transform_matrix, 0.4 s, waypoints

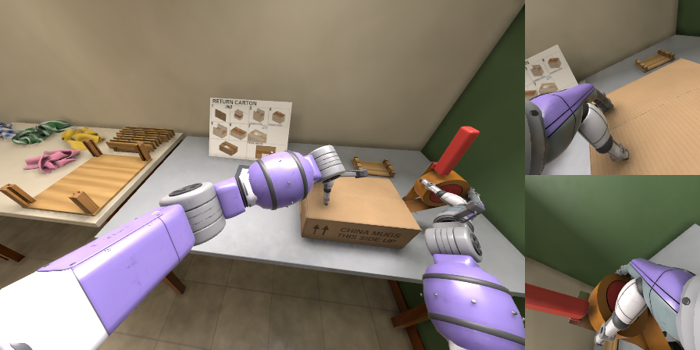R 593 -469 980, 100 1 0, 1 -99 -16, 96, tips 12 -12 122, 22 107 123, 4 107 125, -12 105 121. L 598 -143 910, 2 -21 -98, -100 0 -2, 82, tips 15 1 124, 21 -94 126, 4 -96 125, -12 -95 122. Base. Head 7 41. Camera 162 11 1339, 75 10 -66, 13 -99 0
right matrix: 0.003 0.009 1.000 0.593 -0.155 -0.988 0.009 -0.469 0.988 -0.155 -0.001 0.980; gripper: 0.096; thumb: 0.012 -0.012 0.122; index: 0.022 0.107 0.123; middle: 0.004 0.107 0.125; ring: -0.012 0.105 0.121
left matrix: -0.003 -1.000 0.020 0.598 -0.978 -0.001 -0.207 -0.143 0.207 -0.020 -0.978 0.910; gripper: 0.082; thumb: 0.015 0.001 0.124; index: 0.021 -0.094 0.126; middle: 0.004 -0.096 0.125; ring: -0.012 -0.095 0.122
base: 0.000 0.000 0.000
head: 0.131 0.720

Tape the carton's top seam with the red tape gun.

right matrix: 0.005 0.012 1.000 0.594 -0.145 -0.989 0.013 -0.462 0.989 -0.145 -0.003 0.999; gripper: 0.089; thumb: 0.019 0.019 0.126; index: 0.019 0.078 0.128; middle: 0.004 0.090 0.127; ring: -0.012 0.096 0.123
left matrix: 0.002 -1.000 0.001 0.598 -0.978 -0.002 -0.207 -0.141 0.207 -0.001 -0.978 0.901; gripper: 0.085; thumb: 0.015 0.003 0.124; index: 0.021 -0.095 0.126; middle: 0.003 -0.100 0.127
